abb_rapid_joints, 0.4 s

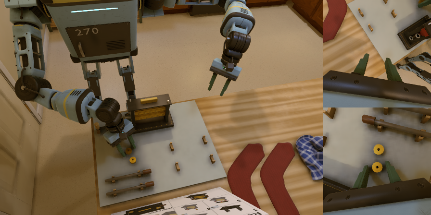R joints 73 9 -71 80 -142 72 35, 554 35 26, 38 22 -90, 50 -86 0, 44. L joints 87 89 -73 110 -81 63 -26, 437 435 179, 29 -30 -91, -71 -71 1, 44. Torso joints 463. Base. Camera 971 38 872, -57 17 -80, 24 97 4
T_ROB_R: MoveAbsJ [72.9,9.1,-71.4,80.0,-141.9,72.0,35.2], vmax, fine, tool0;
T_ROB_R: g_MoveTo 43.6;
T_ROB_L: MoveAbsJ [87.1,88.6,-73.2,110.5,-81.5,62.5,-26.0], vmax, fine, tool0;
T_ROB_L: g_MoveTo 43.9;
Set_torso [463.0];
Set_base [0.0,0.0,0.0];

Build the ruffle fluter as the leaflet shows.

T_ROB_R: MoveAbsJ [72.9,9.1,-71.4,79.9,-141.9,71.9,35.1], vmax, fine, tool0;
T_ROB_R: g_MoveTo 3.6;
Set_base [0.0,0.1,0.0];
